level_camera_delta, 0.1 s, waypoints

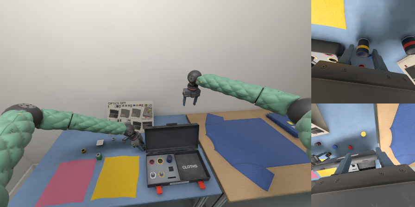R 251 482 717, 0 100 0, 100 0 10, 69. L -105 791 571, 42 91 1, -2 0 100, 52. Base. Camera 836, 0 56 83, 100 0 0

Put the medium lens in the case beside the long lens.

R500499499500500500500 L501501500499500500500 B500500500
